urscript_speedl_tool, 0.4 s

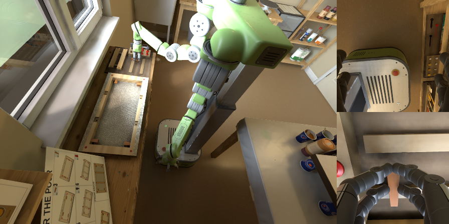R -141 823 1077, -3 100 0, -4 0 -100, 0, tips 18 -7 146, 18 6 146, -18 14 147, -18 -13 147. L 143 1064 299, 0 100 0, -99 0 16, 126, tips 18 74 147, 18 -74 147, -18 -74 147, -18 74 147. Base. Camera 1636, 12 82 56, 99 -14 0

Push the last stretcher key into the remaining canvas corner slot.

speedl(in_tool([-0.012, 0.001, -0.011, 0.00, 0.61, 0.00]), a=5) # right
rq_move(255) # right
set_thumb([0.000, -0.007, 0.004]) # right
set_index([0.000, 0.007, 0.004]) # right
set_middle([0.000, 0.006, 0.004]) # right
set_ring([0.000, -0.006, 0.004]) # right
speedl(in_tool([0.000, -0.001, 0.000, 0.00, 0.00, 0.00]), a=5) # left
rq_move(0) # left
set_thumb([0.000, 0.000, 0.000]) # left
set_index([0.000, 0.000, 0.000]) # left
set_middle([0.000, 0.000, 0.000]) # left
set_ring([0.000, 0.000, 0.000]) # left
set_base([0.000, 0.000, 0.000])
